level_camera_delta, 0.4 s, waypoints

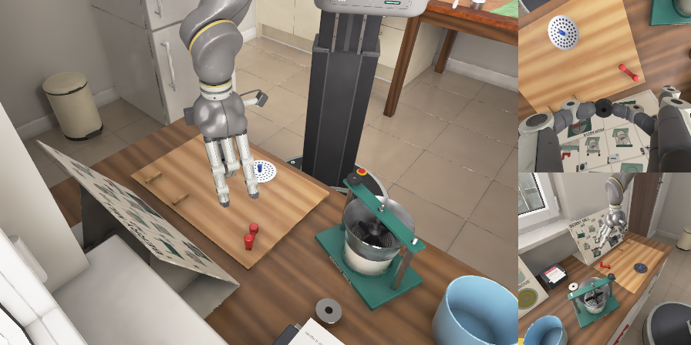R -81 526 602, 0 100 0, 37 0 -93, 24, tips 0 -26 157, 30 103 173, 0 21 160, -30 100 175. Base. Camera 1461, 0 68 74, 100 1 0

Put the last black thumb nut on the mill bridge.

R535490481500438500485t500506498i500505497m500489495r500500500 B500500500
